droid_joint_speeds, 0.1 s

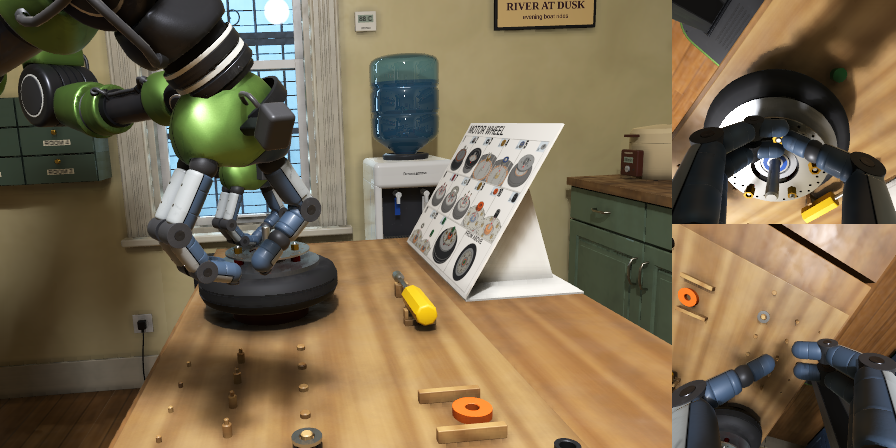R joints 33 -3 107 36 -86 119, 445 -381 169, 0 0 -100, -85 -52 0, 16, tips 0 -17 130, 12 16 131, -12 16 131. L joints -40 -1 95 -39 -86 -102, 423 26 105, -1 -1 -100, 78 63 -1, 0, tips 0 7 127, 12 -4 129, -12 -6 129. Torso joints 837. Base. Camera 486 -801 284, 7 98 -18, 100 -8 -4

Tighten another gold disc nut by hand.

[0.00, -0.01, 0.01, 0.00, 0.00, 0.00, 0.87, 0.000, 0.000, 0.000, 0.000, 0.000, 0.000, 0.000, 0.000, 0.000, 0.29, -0.25, 0.25, 1.05, 1.10, -2.17, 1.00, 0.000, 0.000, 0.000, 0.000, 0.000, 0.000, 0.000, 0.000, 0.000, 0.000, 0.000, 0.000, 0.00]
